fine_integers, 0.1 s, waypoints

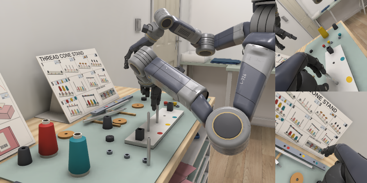R 592 -74 189, 0 0 -100, 99 -12 0, 96, tips 15 -12 123, 23 106 124, 6 106 125, -10 40 66, -21 39 60. L 430 129 96, 5 -23 -97, -22 95 -23, 20, tips 15 -29 125, 23 -64 125, 6 -64 126, -10 -40 66, -21 -39 60. Base. Camera 117 961 372, 40 -88 -25, -91 -42 0
59172,-7422,18904,-23488,-20863,-26,9600,1505,-1229,12299,2327,10553,12429,615,10630,12534,-973,4014,6623,-2144,3917,5984,42973,12863,9587,-3561,30734,-3606,2009,1472,-2900,12467,2345,-6404,12468,629,-6415,12567,-994,-3993,6590,-2128,-3905,5950,0,0,0

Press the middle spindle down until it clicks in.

59377,-7394,18832,-23507,-20920,-36,9600,1492,-1200,12307,2312,10562,12425,593,10631,12533,-976,4036,6649,-2127,3960,6074,42361,15133,11467,-3584,30750,-3168,2239,1475,-2888,12470,2446,-6601,12676,627,-6422,12565,-998,-4000,6588,-2148,-3949,5926,86,44,-6
